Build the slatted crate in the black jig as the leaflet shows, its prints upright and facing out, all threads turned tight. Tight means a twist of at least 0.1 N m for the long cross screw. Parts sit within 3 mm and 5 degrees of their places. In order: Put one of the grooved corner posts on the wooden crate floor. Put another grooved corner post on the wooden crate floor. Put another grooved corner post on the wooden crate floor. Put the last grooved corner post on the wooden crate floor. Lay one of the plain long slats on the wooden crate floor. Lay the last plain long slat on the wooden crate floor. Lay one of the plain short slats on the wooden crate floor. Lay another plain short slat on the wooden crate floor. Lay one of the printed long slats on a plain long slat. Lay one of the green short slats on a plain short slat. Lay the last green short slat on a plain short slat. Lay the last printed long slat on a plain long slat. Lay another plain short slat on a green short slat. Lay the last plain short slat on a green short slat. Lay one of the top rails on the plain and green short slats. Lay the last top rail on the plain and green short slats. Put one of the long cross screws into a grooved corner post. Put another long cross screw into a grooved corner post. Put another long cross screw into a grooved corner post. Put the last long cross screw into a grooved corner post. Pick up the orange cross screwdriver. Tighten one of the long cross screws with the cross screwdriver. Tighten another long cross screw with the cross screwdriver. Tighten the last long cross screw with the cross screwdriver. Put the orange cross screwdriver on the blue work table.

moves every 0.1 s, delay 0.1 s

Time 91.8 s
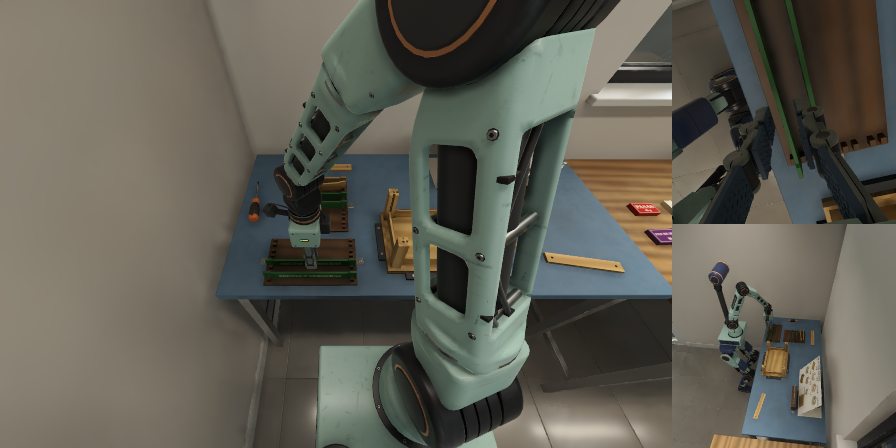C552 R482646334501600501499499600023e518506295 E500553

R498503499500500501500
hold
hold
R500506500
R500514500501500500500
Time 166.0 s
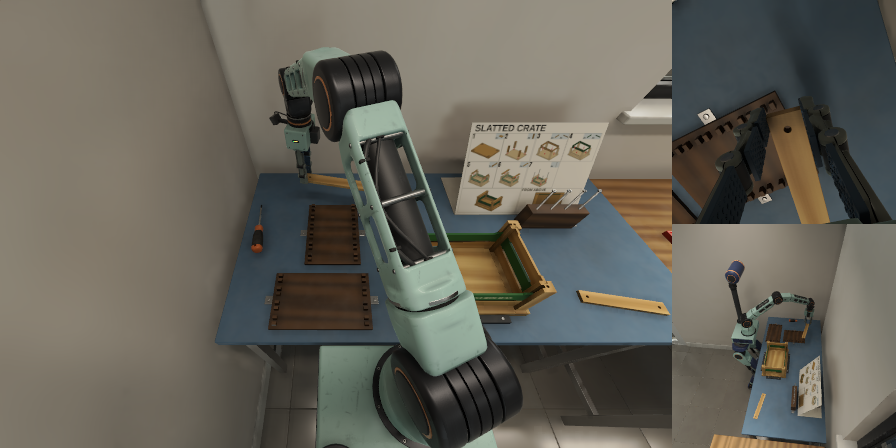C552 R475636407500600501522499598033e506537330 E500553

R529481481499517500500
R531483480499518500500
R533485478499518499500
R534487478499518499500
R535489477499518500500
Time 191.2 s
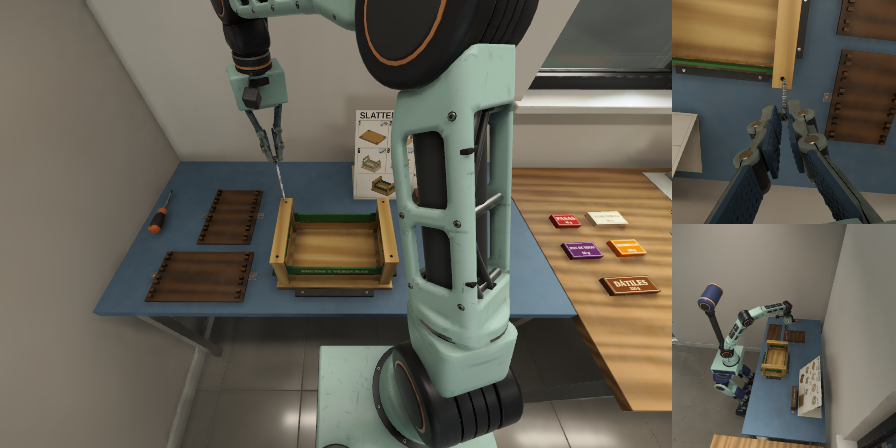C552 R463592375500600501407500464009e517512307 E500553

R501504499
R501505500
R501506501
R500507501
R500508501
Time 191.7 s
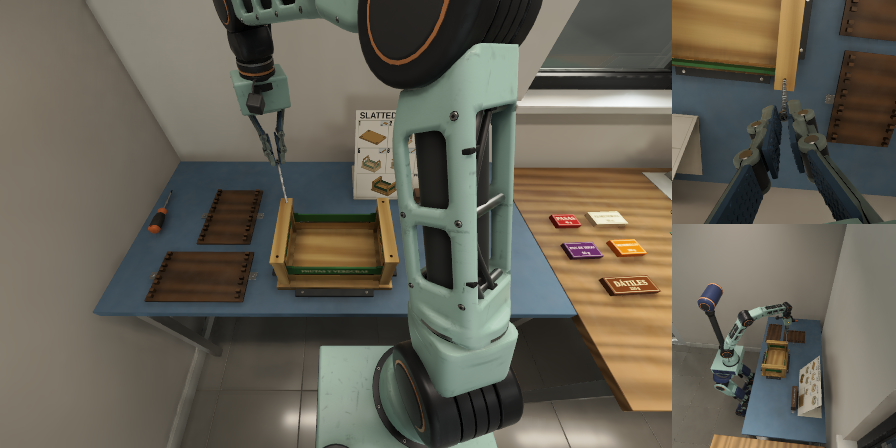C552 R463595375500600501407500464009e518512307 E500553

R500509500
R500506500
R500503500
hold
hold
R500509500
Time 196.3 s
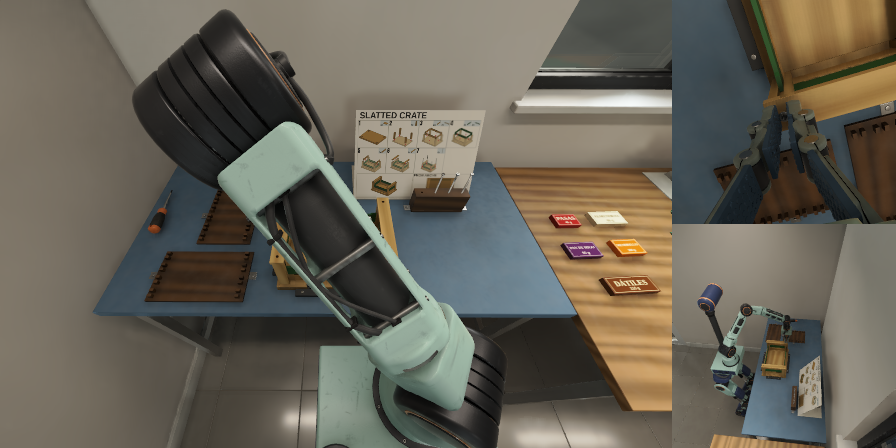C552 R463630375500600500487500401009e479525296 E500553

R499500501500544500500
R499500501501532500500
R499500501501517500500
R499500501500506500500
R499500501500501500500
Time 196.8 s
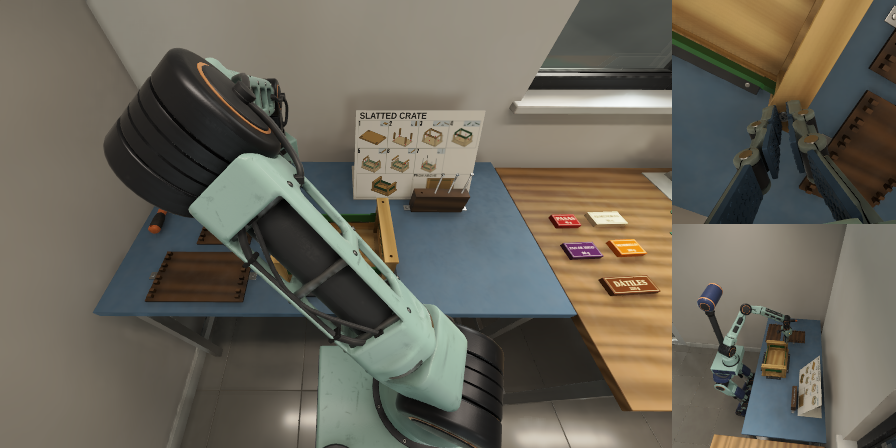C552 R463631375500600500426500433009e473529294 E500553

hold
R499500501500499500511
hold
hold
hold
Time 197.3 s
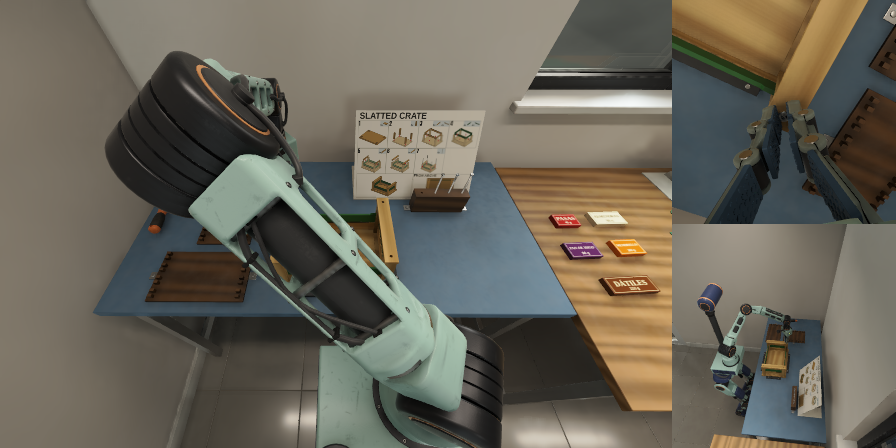C552 R463631375501600500425500434009e473530294 E500553

hold
hold
hold
hold
R501499500
R502491500500499500500
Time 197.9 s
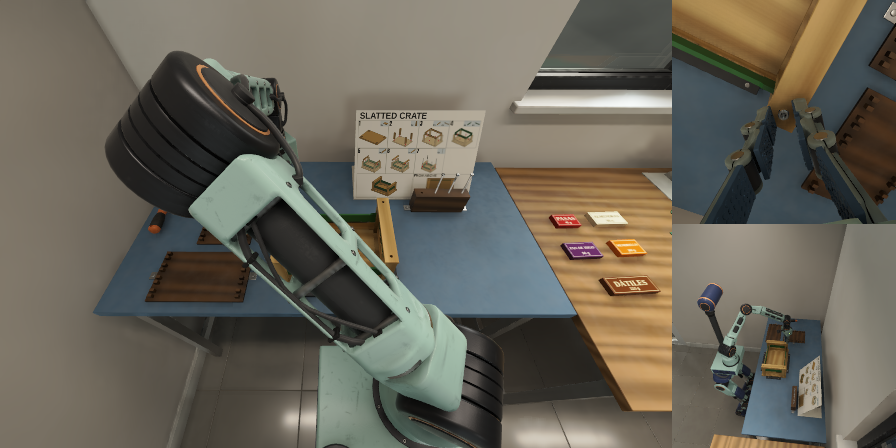C552 R463631375500600500425500433021e473530294 E500553

R506482501500497500508
R519476504500493500500
R534475508500487500500
R545482510500480501500
R550489511500474500500
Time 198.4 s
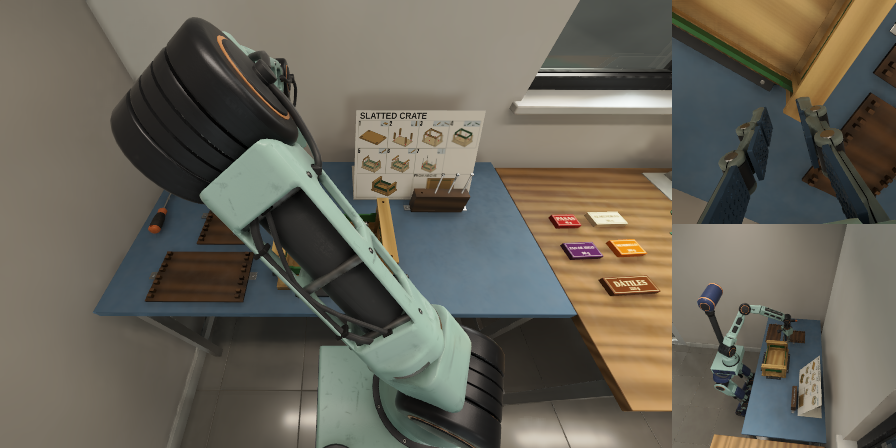C552 R470622377500600500433500426028e479524294 E500553

R550494512500469500500
R549497511500465500500
R548499511500464499500e523494514
R547500511500464499500e522496514
R548501511500464500500e524497515
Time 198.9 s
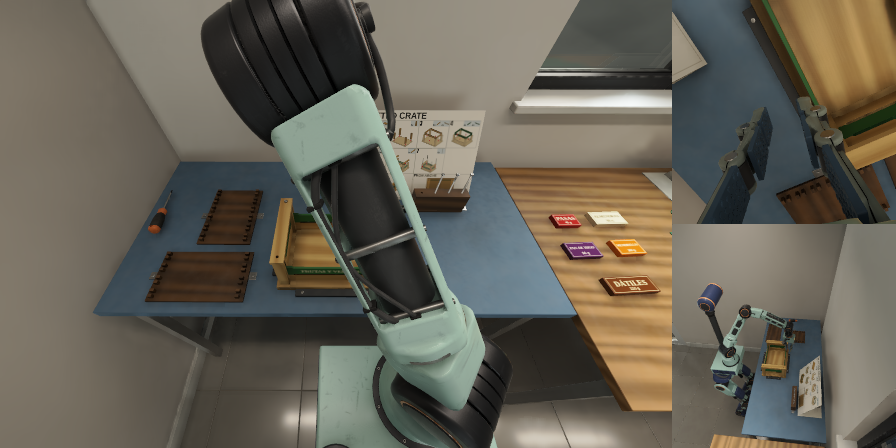C552 R497618383500600500485500401028e494518301 E500553

R548500511500464500500
R548500511500463500500
R548500511500463499500
R548500511500463499500
R548501511501463500500
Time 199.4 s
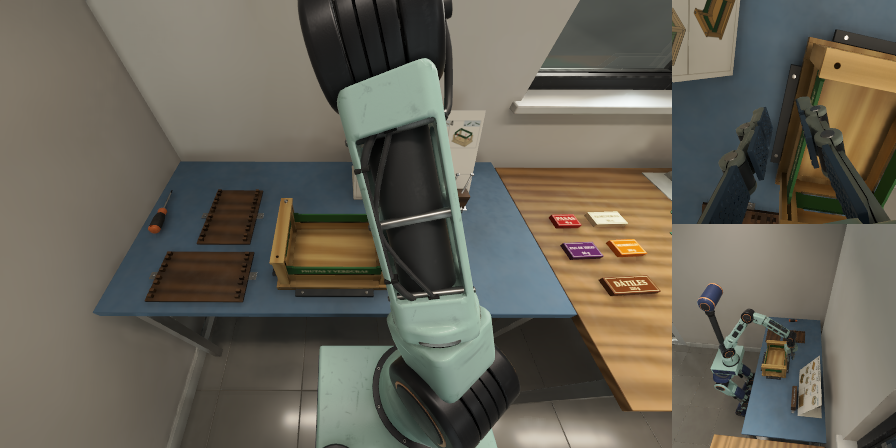C552 R523618389500600500551500414028e508517309 E500553

R548501511501464500500
R548501511500464500500
R548501511500463500500
R548502511500464500500
R550502511501466499500
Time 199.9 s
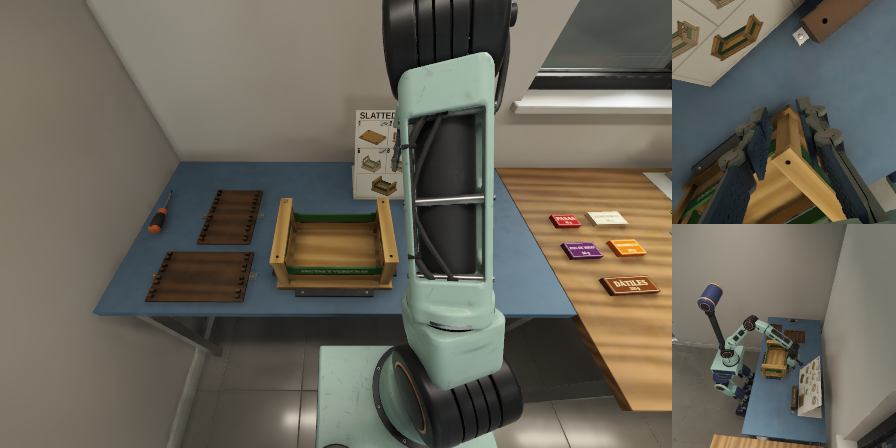C552 R549619395500600499594500466028e523519317 E500553

R551502512501470499500
R550503512501476500500e527515516
R547504511500483500500
R536506508500489500500
R522506505501494500500
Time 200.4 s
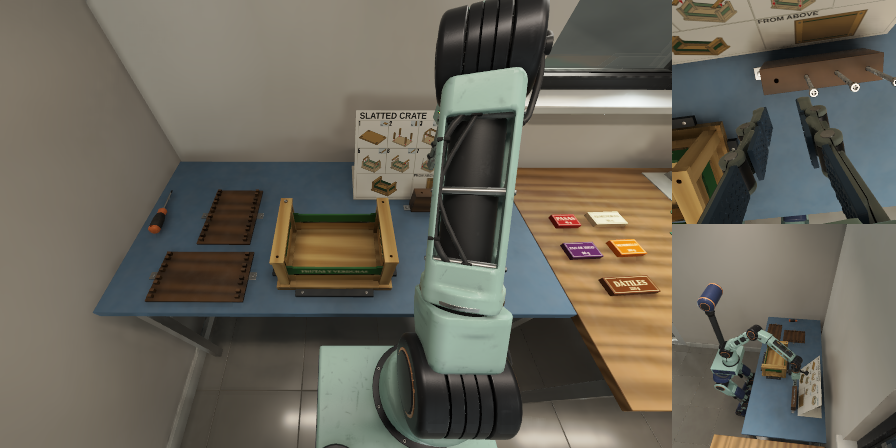C552 R576620402500600499599500516028e539527326 E500553

R510503502501498499500
R503501501
hold
hold
R500508500
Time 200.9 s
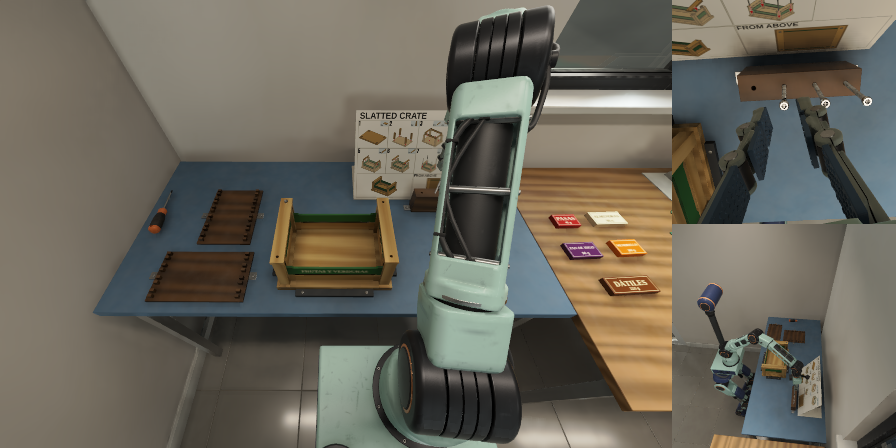C552 R582622403500600500598500521028e543529328 E500553

R500515500
R500518500
R500515500
R500509500
hold
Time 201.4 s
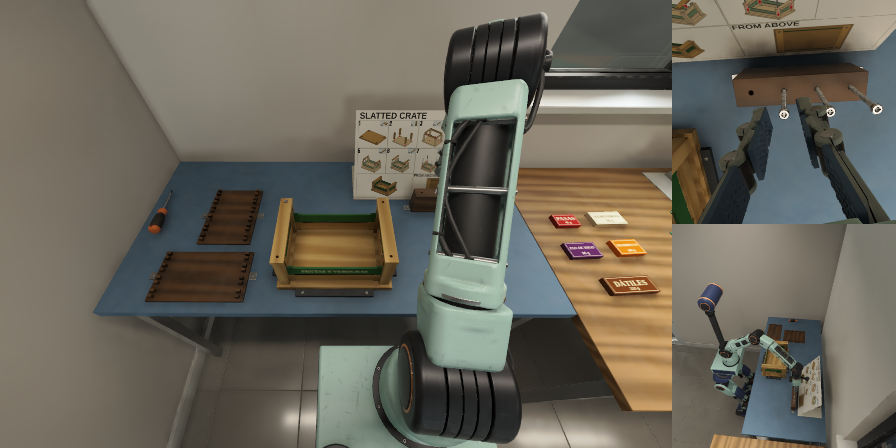C552 R582629403500600500598500521028e543531330 E500553

hold
R500500500500500500472
hold
hold
hold
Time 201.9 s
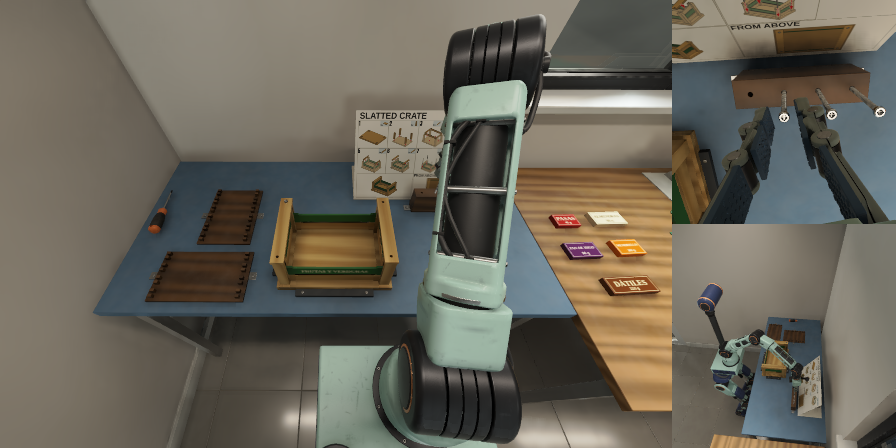C552 R582629403500600500598500521020e543531330 E500553

hold
hold
hold
hold
R500490500
R500478500
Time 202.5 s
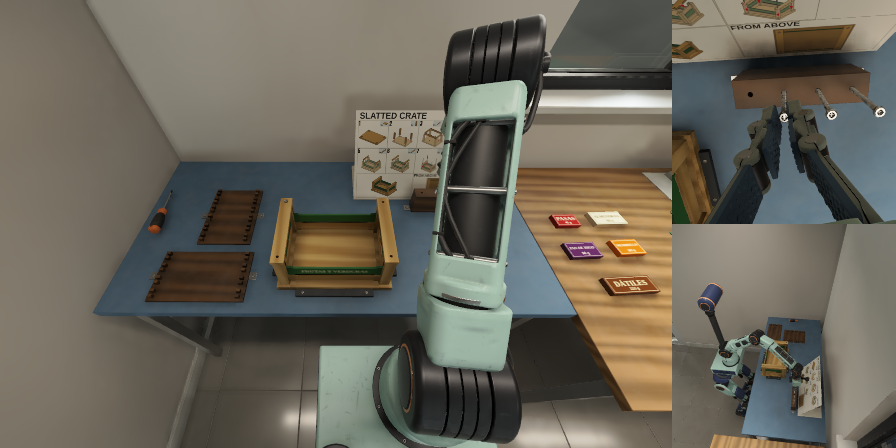C552 R582629403500600500598500521009e543531330 E500553

R500463500
R500454500500499500500
R500451500500497500500
R499453499500493500500
R497461498499484501500
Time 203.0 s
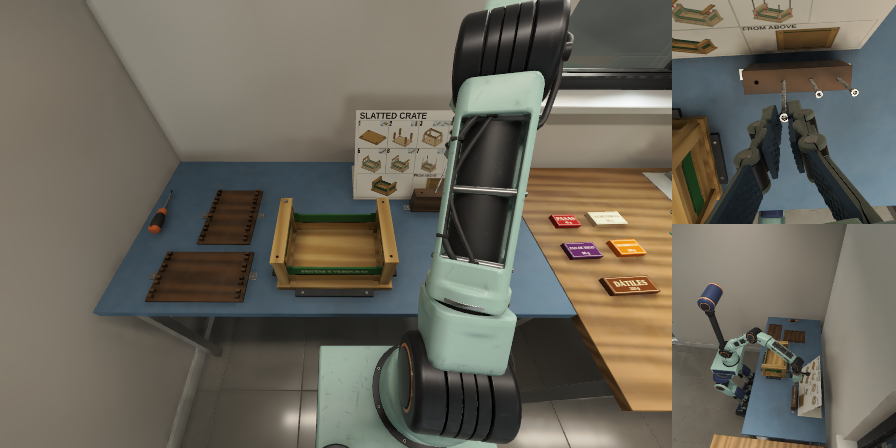C552 R582610403501600500597499523009e543526325 E500553

R495466498499475500500
R494472497500470500500
R491475495500468500500
R488479493500466500500e496490490
R484482491500464500500e494489488
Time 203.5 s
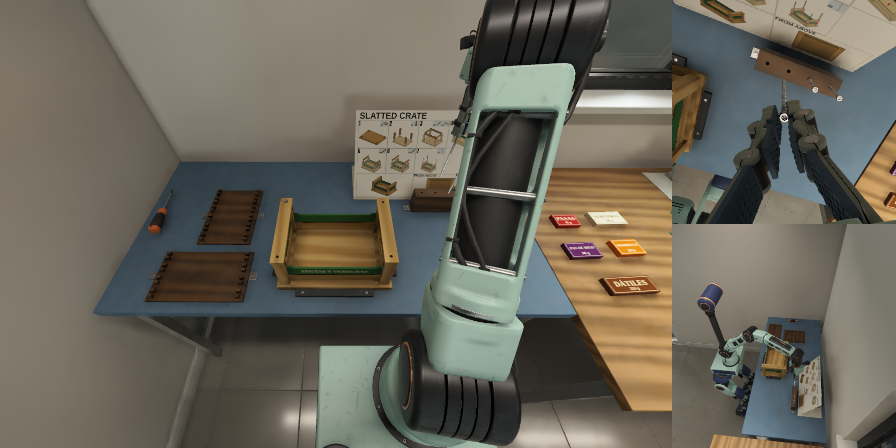C552 R579592401501600500578499563009e545522320 E500553

R480487489500463501500e494487485
R478492488500463500500
R477497487499463500500
R477499486499464500500
R477500487500463500500
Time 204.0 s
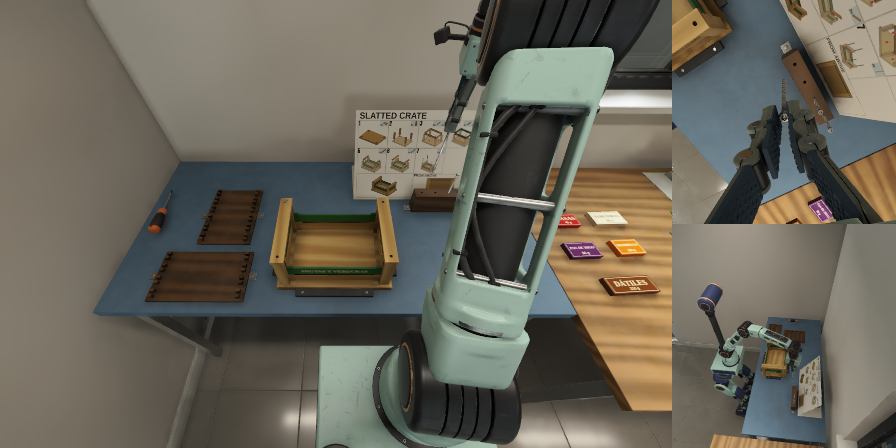C552 R569586395501600500520500598009e541515312 E500553

R477500486500463500500
R476499487500463500500
R476499487499463501500
R477500487499463501500
R477500486500463500500
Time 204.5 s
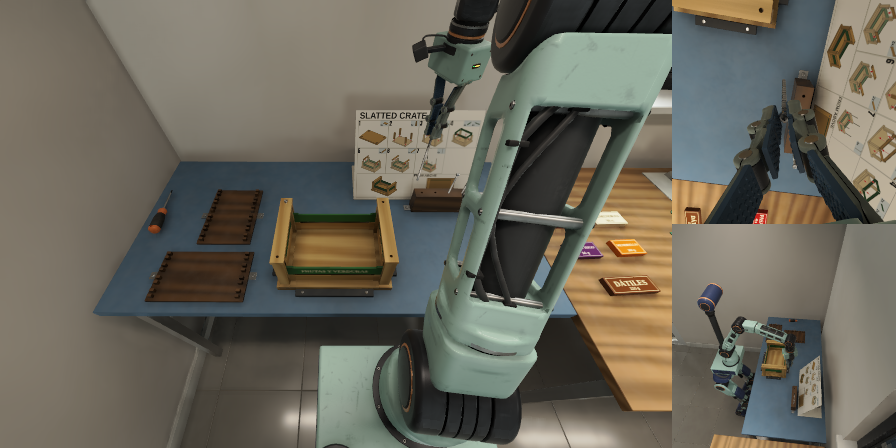C552 R556585388501600500452500588009e539508302 E500553

R477500487500466500500
R477500487500467500500
R476501487499468501500
R475502485499471500500
R476505486500478500500
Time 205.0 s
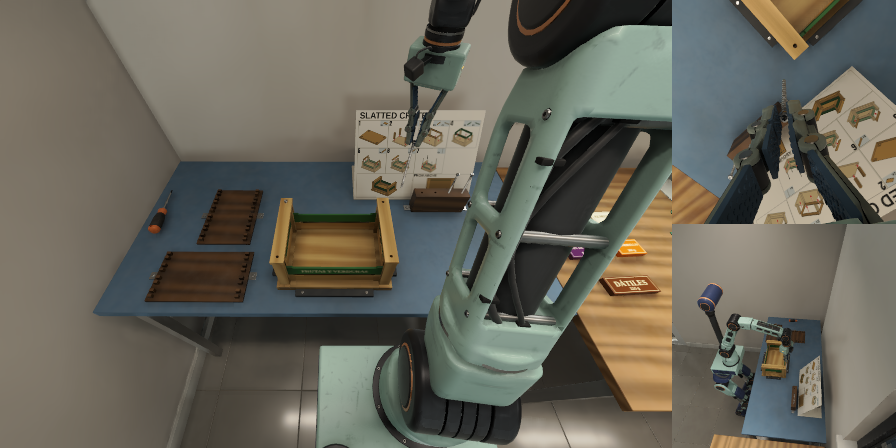C552 R543586381501600500409500541009e537504294 E500553

R479508488500486500500
R487511493500493501500
R495513498500497501500
R500508499
R500503500
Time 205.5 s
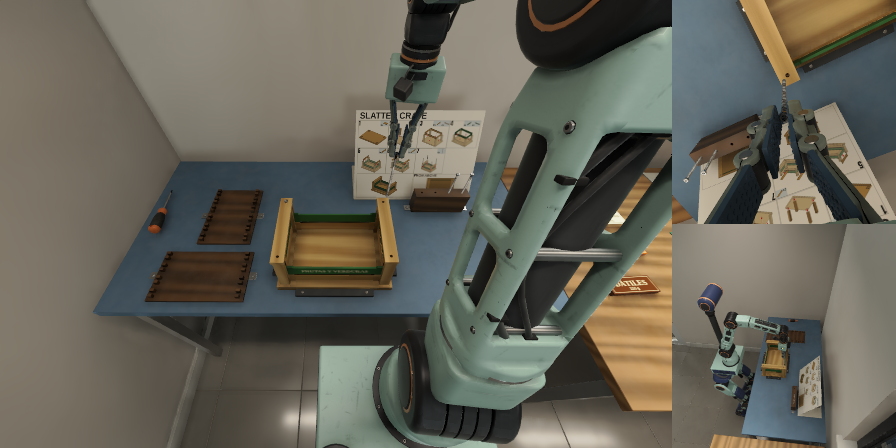C552 R535590376500600501401500517009e535503289 E500553

hold
R500500500
hold
R497502499
R495504499
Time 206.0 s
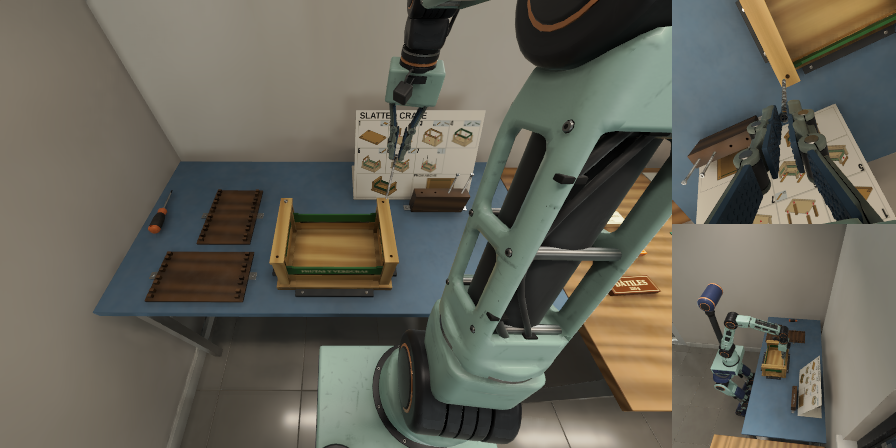C552 R535591376500600500402500517009e535503290 E500553

R495504499
R497503500
R498504500
R499506500
R501506499
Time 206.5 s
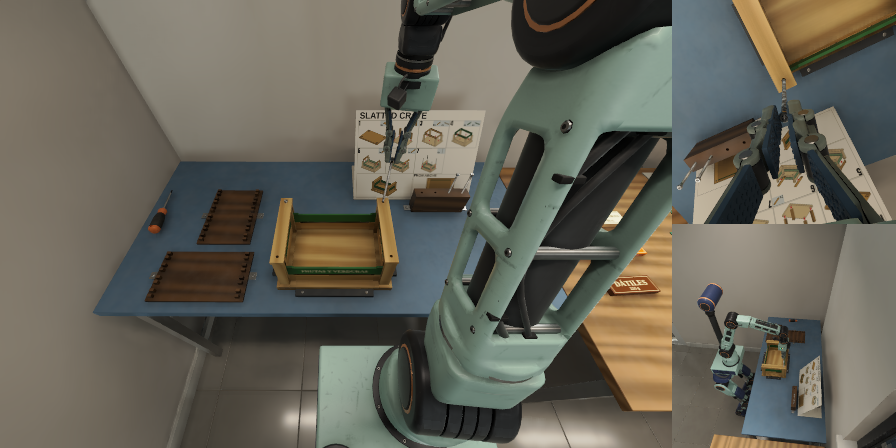C552 R533594375500600500402500517009e535503290 E500553

R501506499
R501508500
R500509500
R500506500
hold
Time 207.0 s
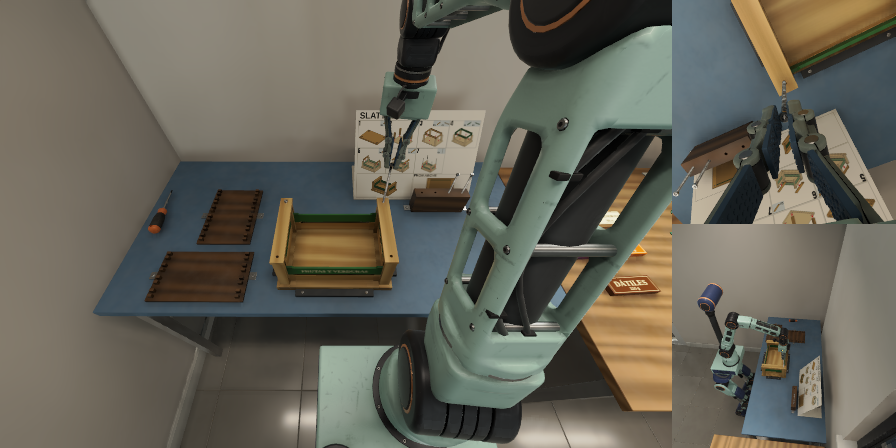C552 R533598375500600500402500517009e535503290 E500553

hold
R500509500
R500519500
R499528501
R499533501
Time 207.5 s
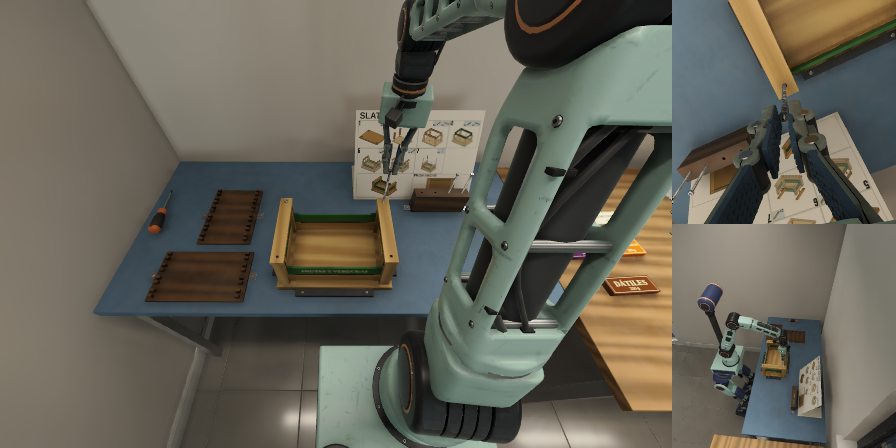C552 R533604375500600500401500517009e535504292 E500553

R499536501
R500536500
R500535499
R500535499
R500529500
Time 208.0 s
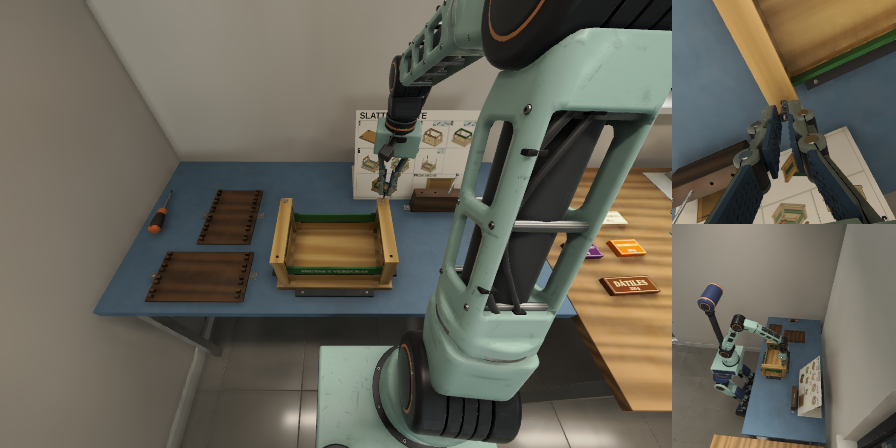C552 R533623375500600500401500517009e536507299 E500553

R500521500e496505510
R500511500e496503506
hold
hold
R500502501500523500500
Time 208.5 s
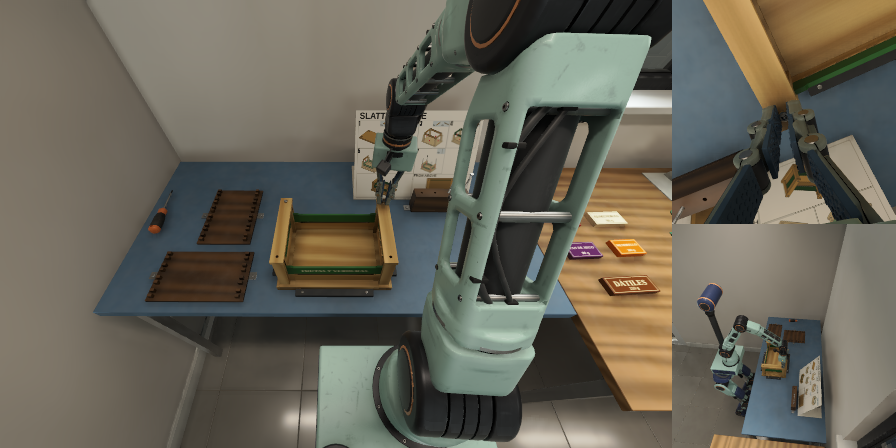C552 R533630375500600500401500517009e535509304 E500553

R500502501500545500500
R500502501500554499500
R500502501500555500500
R500502501500555500500
R500502501500555500500
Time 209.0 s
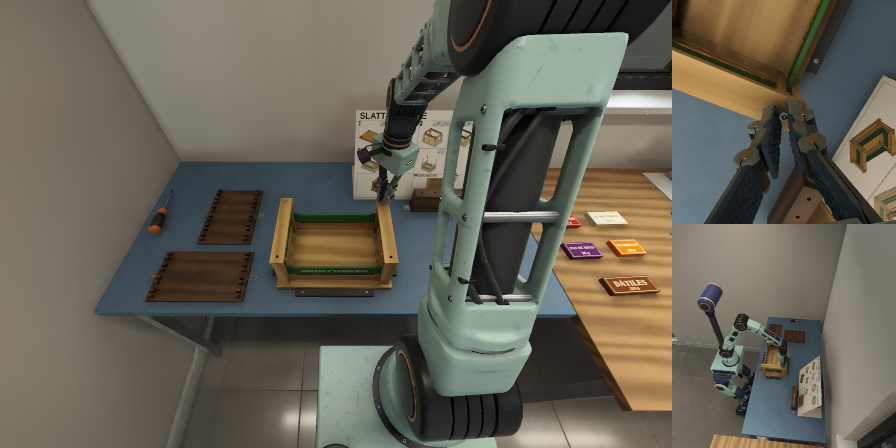C552 R533630375500600500446500584009e531509304 E500553

R500502501500556500500
R500502501500555500500e485502502
R501502501500555500500
R501502501500555500500
R501502500500555500500
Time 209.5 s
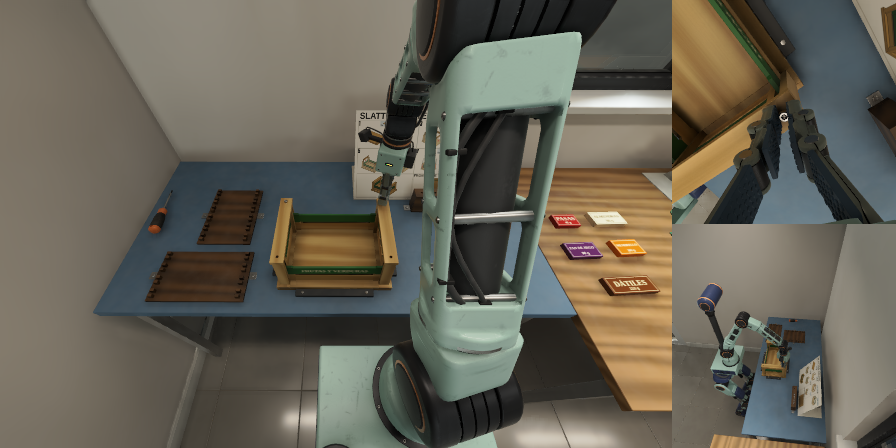C552 R533630375500600501544499590009e525510304 E500553

R500502500500556500500
R500502500500555500500
R500502500500555500500
R500501500500555500500e484505502
R500501500500555500500
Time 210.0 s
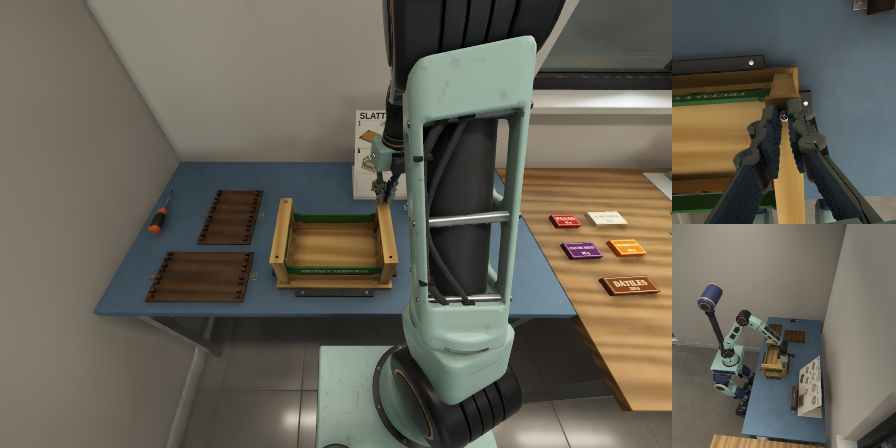C552 R533630375500600501600499510009e519511304 E500553

R500501500500555500500
R500501500500555501500
R500501500500555500500
R499501500500556500500e480508502
R499501500500556500500
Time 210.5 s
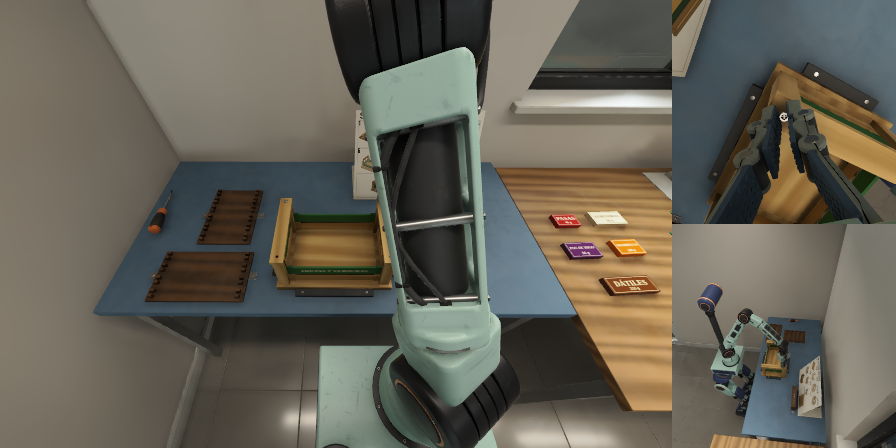C552 R533630375501600500561500420009e511513305 E500553

R499501501500555500500
R499501501500555500500
R499501501501555500500
R499501501501554500500e477512503
R499501502500556500500
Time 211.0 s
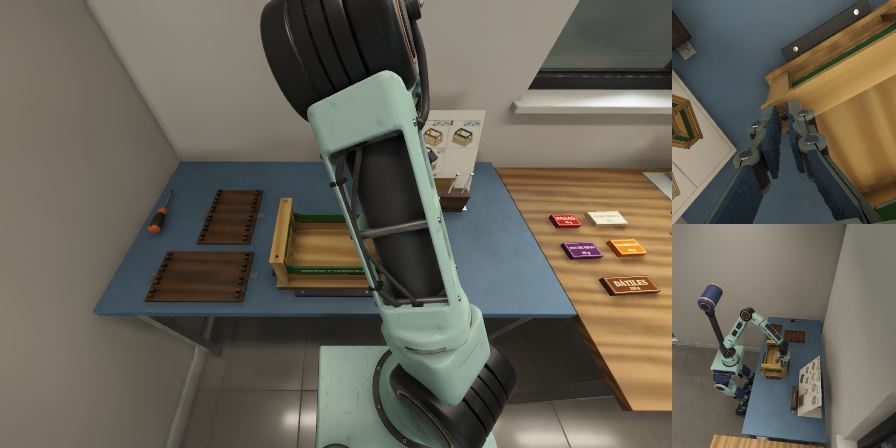C552 R533630375500600500464500407009e501517306 E500553

R499501502500555500500
R499500502501553500500
R499500502501544500500
R500500502501534500500
R500500501501520500500
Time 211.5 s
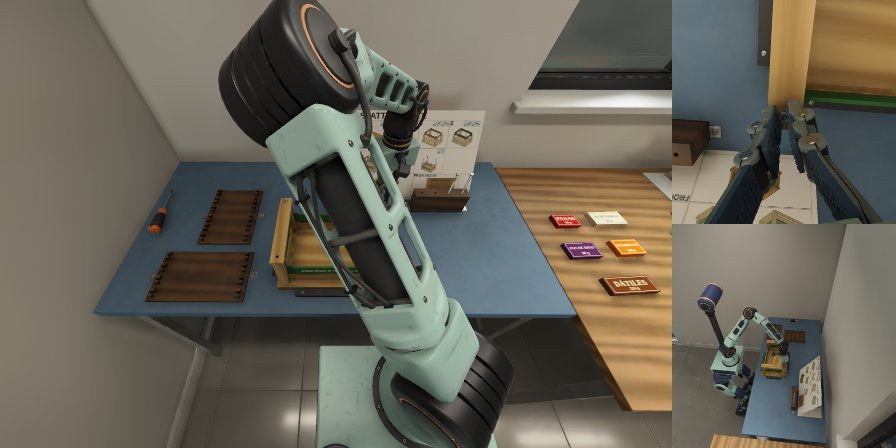C552 R533631375500600500404500471009e490524308 E500553

hold
hold
R500500502500500500511
hold
hold
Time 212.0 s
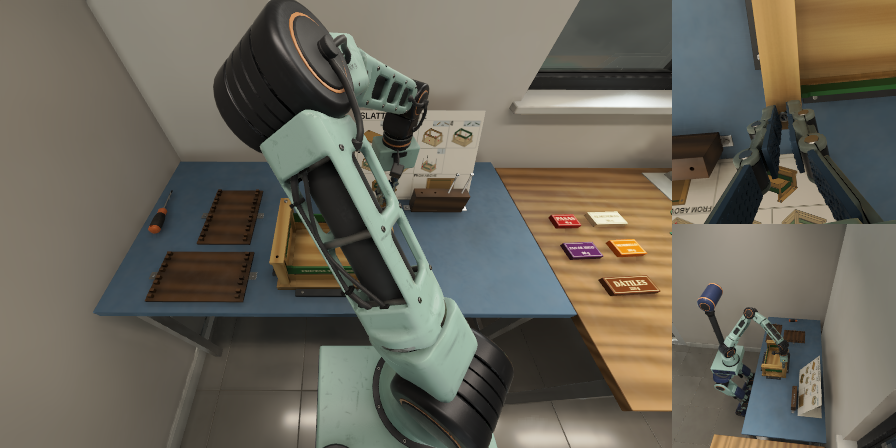C552 R533631375500600500402500482012e489526308 E500553

hold
R500499499
R502491500500498500500
R505482502500495500508
R510481505500490500500
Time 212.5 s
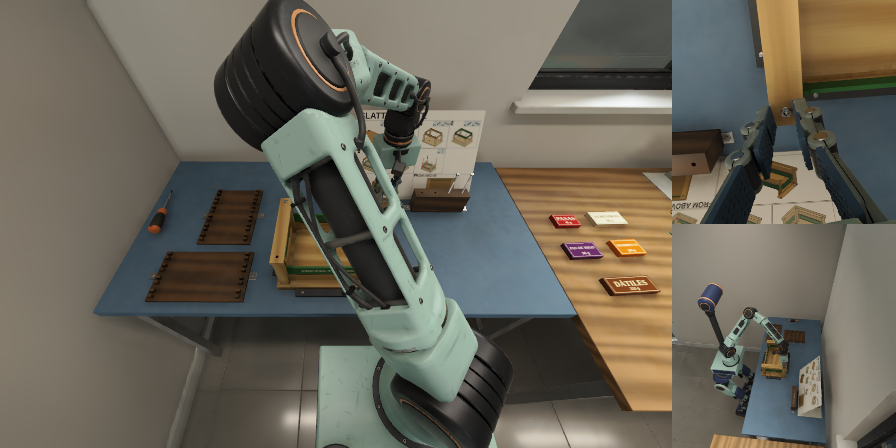C552 R533628376500600500402500480021e489525307 E500553

R517486508500484500500e513497506
R524492511499476500500
R528494513500468500500
R529496513500464500500
R527498511500462500500
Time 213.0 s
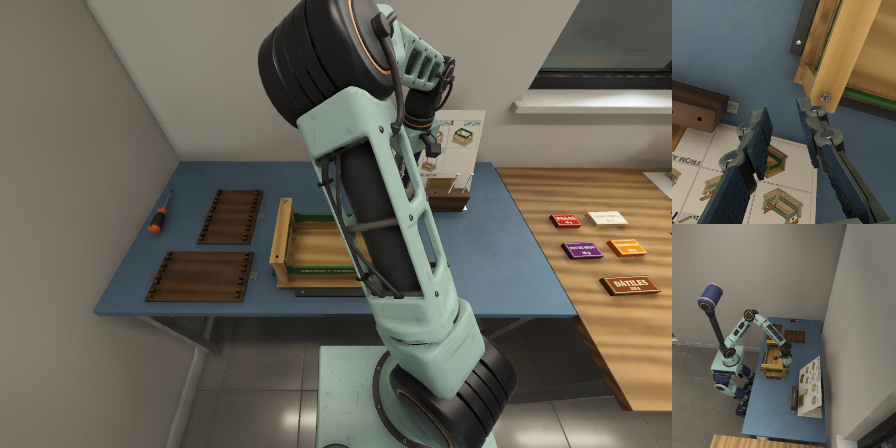C552 R545622381500600500419500441029e498522311 E500553

R525500512500462500500
R526500512501462500500
R526500511501462500500
R526500511500462500500e522503512
R525500511500462500500
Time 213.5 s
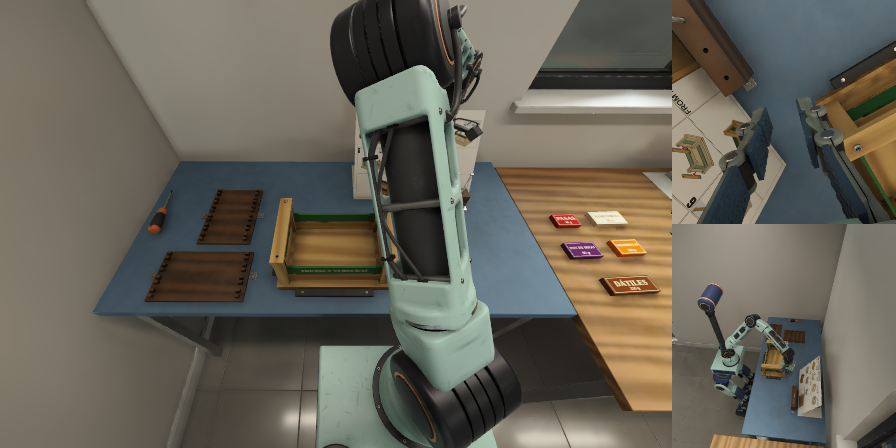C552 R559622387500600500477500403029e513522318 E500553

R525501512500462500500
R526500511501463500500
R525500511501463500500
R525500511501462500500
R526501512500462500500
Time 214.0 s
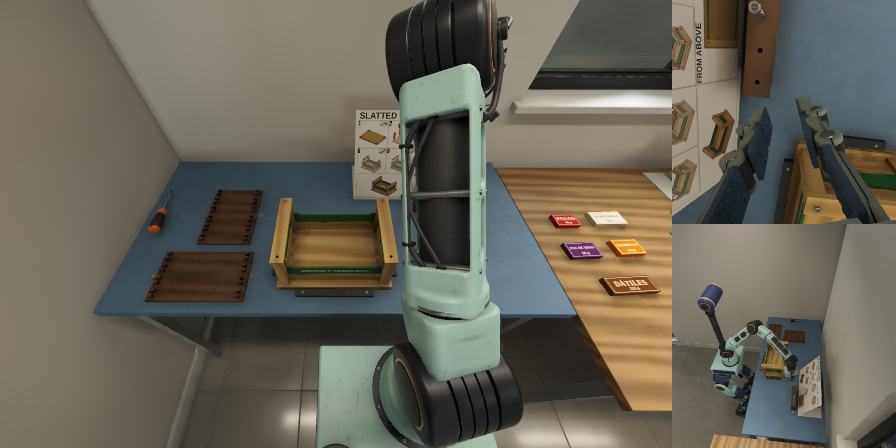C552 R572622394500600500546500411029e526524323 E500553

R527500512500464500500
R527500512500466499500
R526500511501470499500e519511509
R525500511501475500500
R523501510501484500500
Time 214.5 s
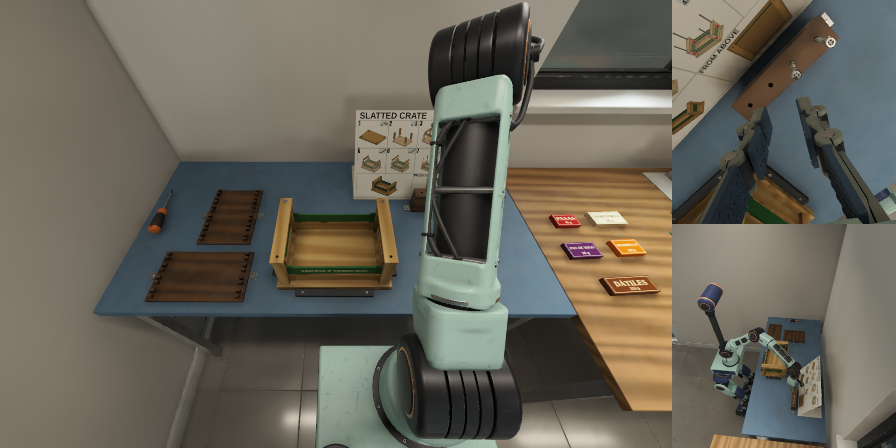C552 R587622400501600499590499455029e539530329 E500553

R520501509500491500500
R511500505
R504500502
hold
hold
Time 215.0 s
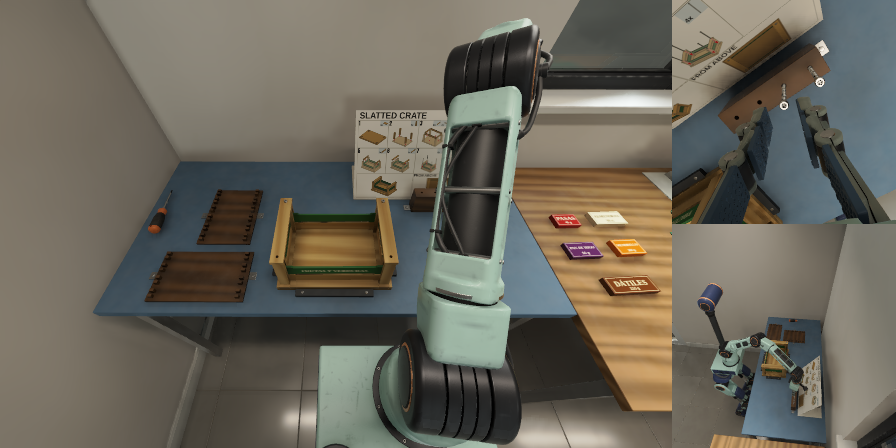C552 R593622403500600499594500467029e546535332 E500553

R500508500
R500515500
R500518500
R500516500
R500510500
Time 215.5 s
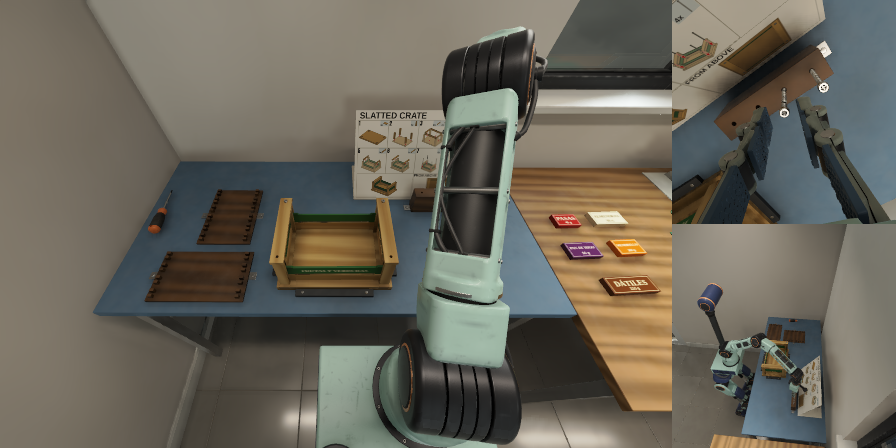C552 R593628403500600499594500466029e546536333 E500553

hold
hold
R500499500501499500472
hold
R500500500500500500500
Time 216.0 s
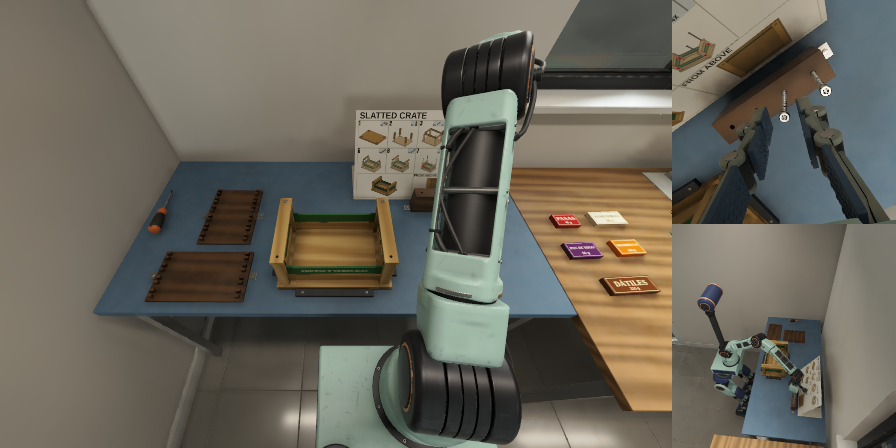C552 R593629403500600500594500467025e546536333 E500553

hold
hold
hold
hold
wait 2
Re511495495
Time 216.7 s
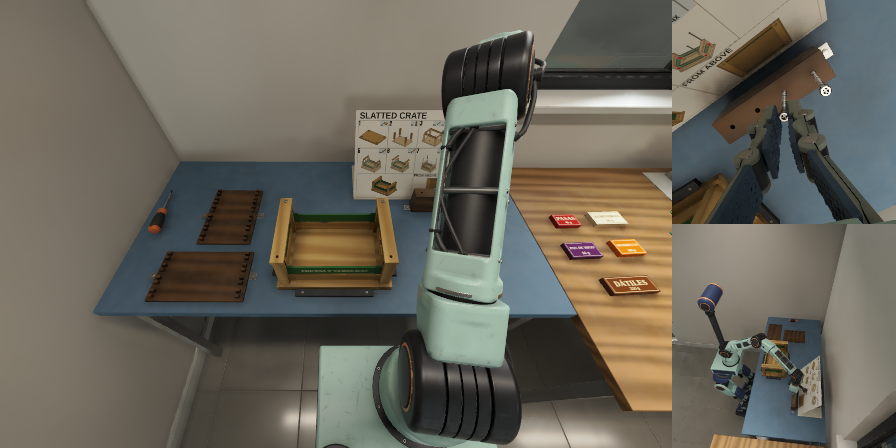C552 R593629403500600500594500467009e546536333 E500553

Re519493491
Re521493490
R500501500e520495490
Re520496490
Re521498491
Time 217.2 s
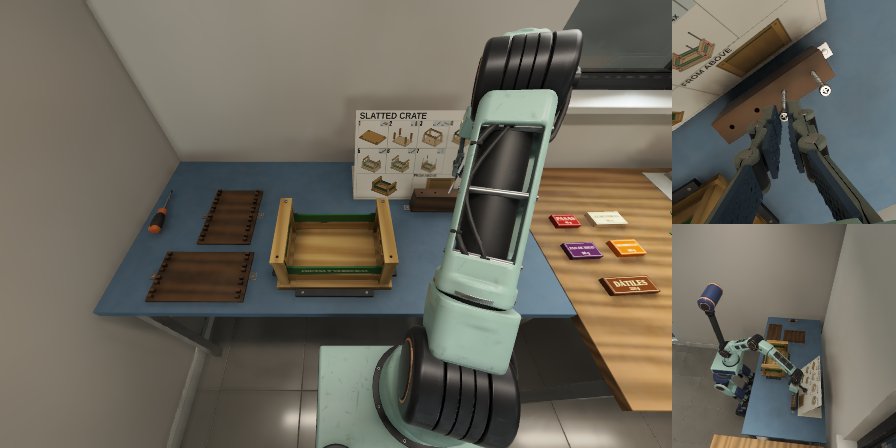C552 R593629403501600500594499467009e554533329 E500553

Re521499491
Re521500492
Re521501492
Re521502492
R499501499e521503492
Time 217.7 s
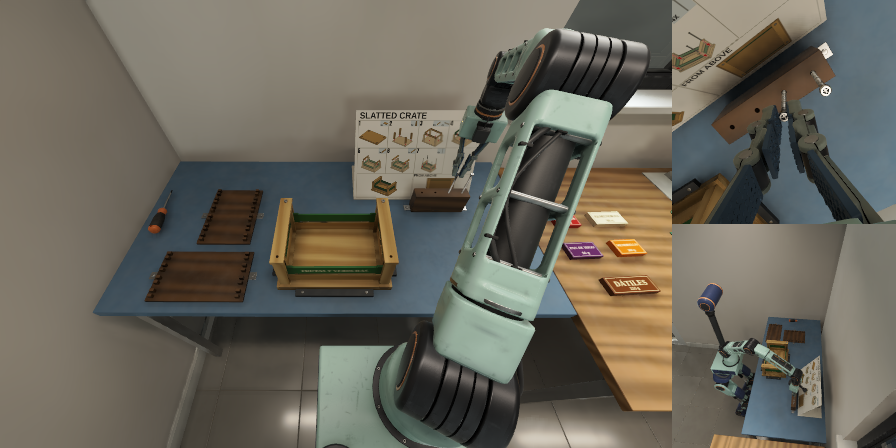C552 R594629403501600500594499467009e564533324 E500553

Re521504492
Re522507493
R500500500e521508494
R500492500e513504495
R500480500e503497497
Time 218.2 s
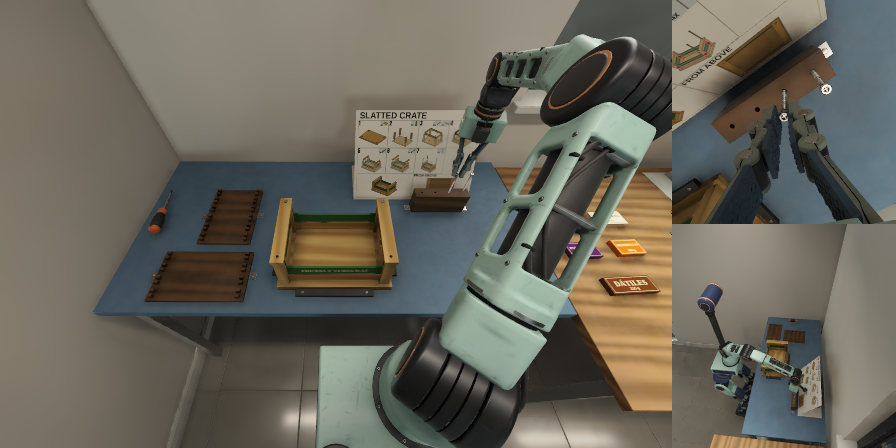C552 R593629403501600500594499467009e575535320 E500553

R500464500e496492496
R500452501e493490496
R498446500500497500500e492490496
R496445498499494500500e492490497
R488448493499487500500e491487493
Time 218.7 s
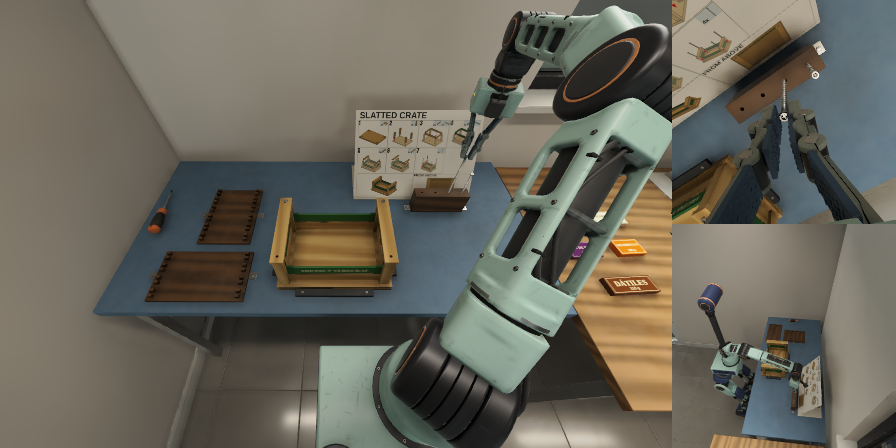C552 R593609403501600501595500468009e574531317 E500553

R479453489500480500500
R470461483500473500500
R463469479499468501500
R463480480499467501500
R466488482499468500500
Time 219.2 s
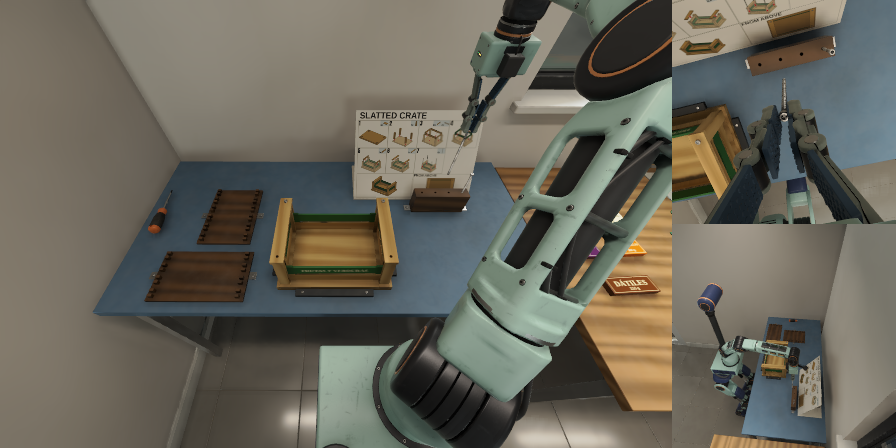C552 R581586396501600501600499509009e568520309 E500553

R466494481499466501500
R463496480500463501500
R463498480500463501500
R463499480499463500500e494489482
R463500480499462500500
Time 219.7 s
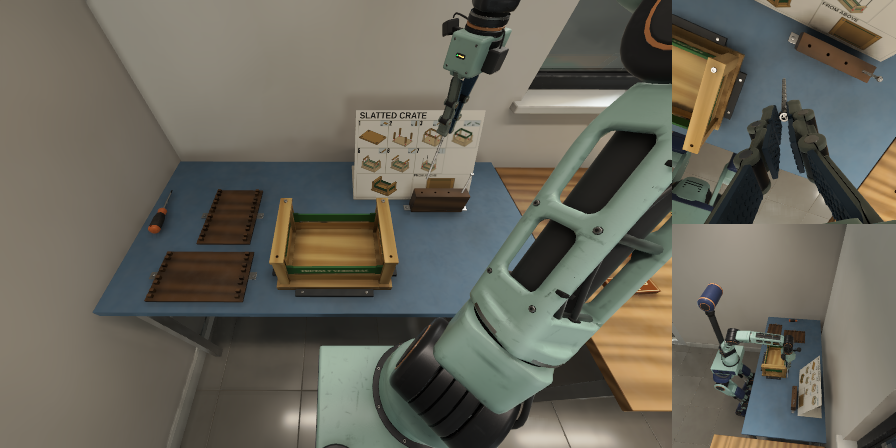C552 R561582385500600501573499568009e562511297 E500553

R463500480500462501500
R463499479500462501500
R463499480500463501500
R463500480499463500500
R463500480499462500500e494496489
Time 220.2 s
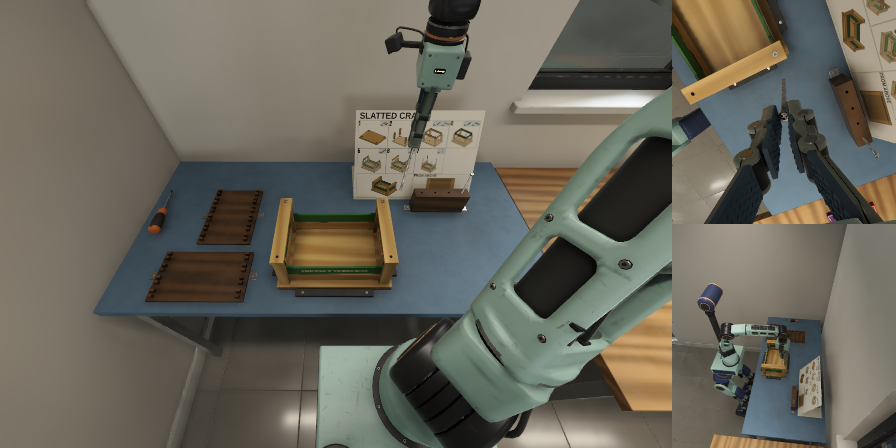C552 R541582374500600501510499600009e557505287 E500553

R462500479499462500500e496496489
R463500479499462501500
R463500479499462501500
R463500480500462501500
R463500480500462500500
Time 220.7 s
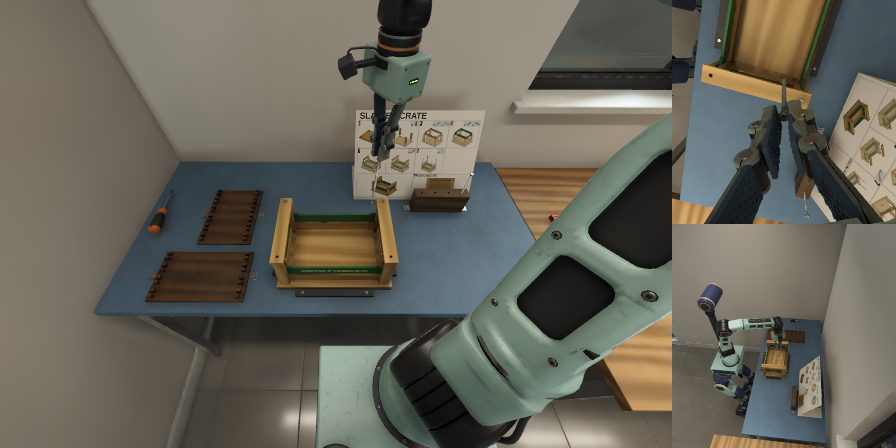C552 R521582363500600500442500582009e553503282 E500553

R463500480500462500500
R462500480499462501500
R463499480499463501500
R465500480500464501500
R465501480500465501500
